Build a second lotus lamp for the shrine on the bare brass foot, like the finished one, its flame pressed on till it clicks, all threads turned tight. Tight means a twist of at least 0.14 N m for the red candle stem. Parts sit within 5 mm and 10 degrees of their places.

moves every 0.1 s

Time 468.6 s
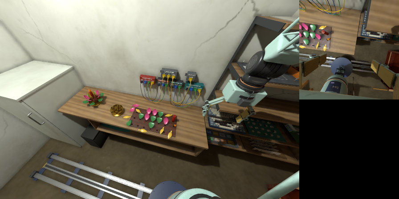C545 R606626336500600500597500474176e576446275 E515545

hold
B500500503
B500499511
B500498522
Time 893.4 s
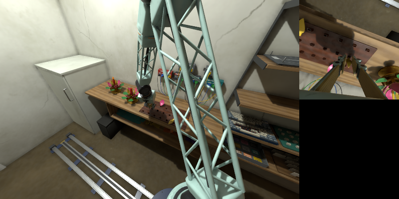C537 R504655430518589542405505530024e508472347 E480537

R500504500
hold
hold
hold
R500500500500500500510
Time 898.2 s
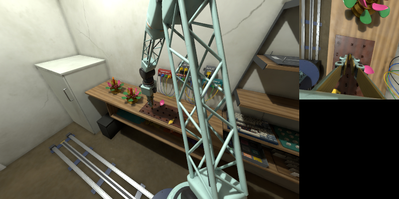C537 R504648431510598517548481585013e517471348 E480537

R501509502
R501507501
R501504500
hold
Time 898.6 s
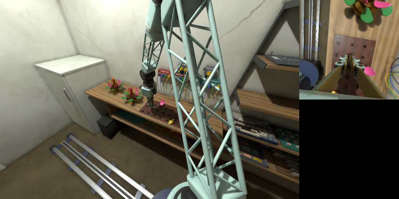C537 R504651432510598517548481585013e516473350 E480537

R500500500
R500500500500500500487
hold
hold
hold
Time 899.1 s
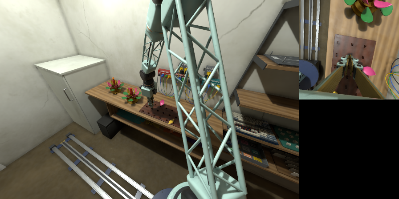C537 R504651432510598517548481585003e516473350 E480537

hold
hold
hold
hold
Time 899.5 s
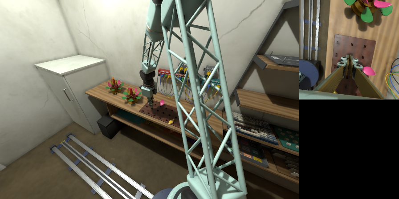C537 R504651432510598517548481585002e516473350 E480537

R500494500
R500488500
R499481500
R499479501
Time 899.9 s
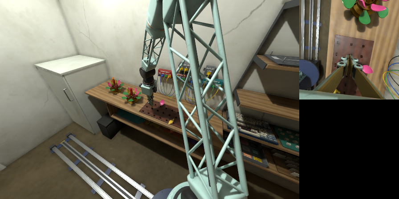C537 R504645432509598517548481585002e517470347 E480537

R496475503
R491473506500498500500
R483473510500496499500
R476475514500494499500
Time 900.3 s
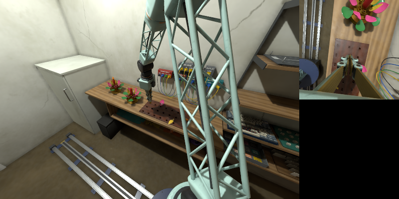C537 R499634435509598517545480587002e517467342 E480537

R469476519499491499500
R463477523499488499500
R456480527499485500500
R452483530500484501500
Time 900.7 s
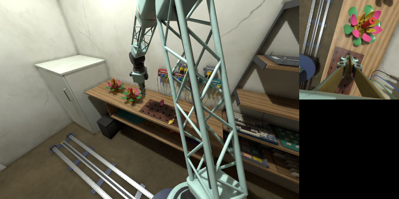C537 R484625445508598517528482594002e512469343 E480537

R450485532500483502500
R450487532500483502500
R452492530500484503500
R457498527501486503500
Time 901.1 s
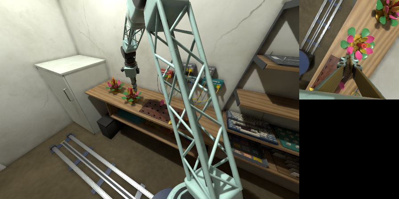C537 R464620457503599516507484599002e504476350 E480537

R465505523501489503500
R472510517501493503500
R481517512501496502500
R488521507
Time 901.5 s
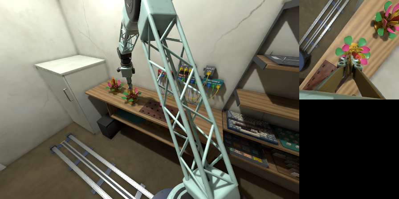C537 R454625463500599516498484599002e498483357 E480537

R495519504502499501500
R498514501501499501500
R500508500
R500505500
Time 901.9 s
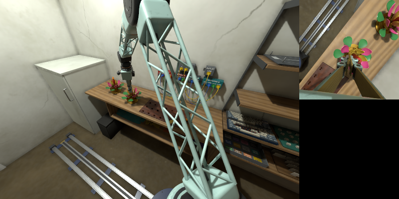C537 R453630464499599517497483599002e496485359 E480537

R501502500
hold
hold
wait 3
R499500500
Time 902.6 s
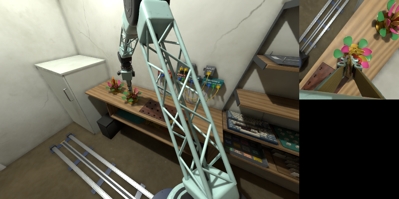C537 R453630464499599517497483599002e496485359 E480537

hold
R499501500
R500503500
R500505500
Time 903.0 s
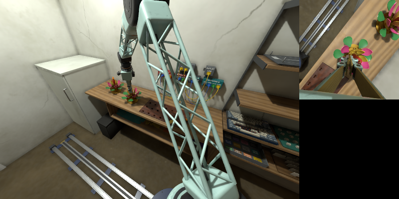C537 R452631464499599517497483599002e496486359 E480537

R500506500
R500506500
R500506500
R500506500
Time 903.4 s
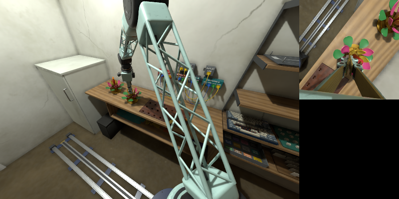C537 R453634464500599517497483599002e496487360 E480537

R500506500
hold
hold
hold
R500500500500500500510
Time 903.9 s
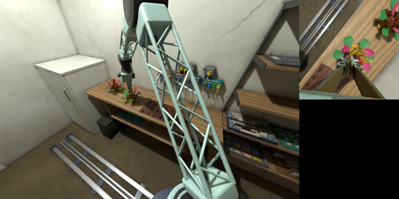C537 R453635464499599517497483599002e496487360 E480537

R500500500500500500506
hold
hold
hold
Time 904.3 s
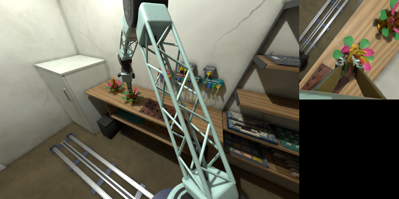C537 R453635464499599517497483599012e495487360 E480537

hold
R500493499
R500486497
R501478496
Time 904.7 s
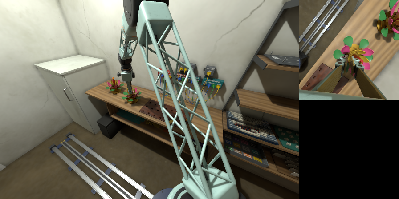C537 R453632464499599517497483599012e496486359 E480537

R502477495
R509479491
R517484486500499500500
R527490482499498499500
